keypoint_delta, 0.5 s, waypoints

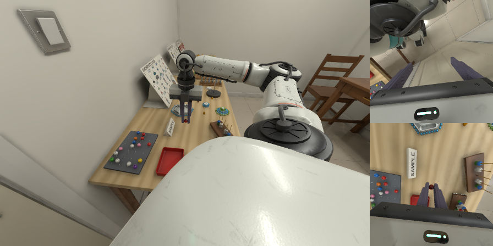R 5 370 474, 0 100 0, 99 0 -13, 16. L -251 198 -269, 0 100 0, -50 0 -87, 128. Base. Head -60 39. Camera 488, 0 63 77, 100 0 0

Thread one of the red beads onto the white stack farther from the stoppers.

R620479497504501490495501509 L500500500 B500500500
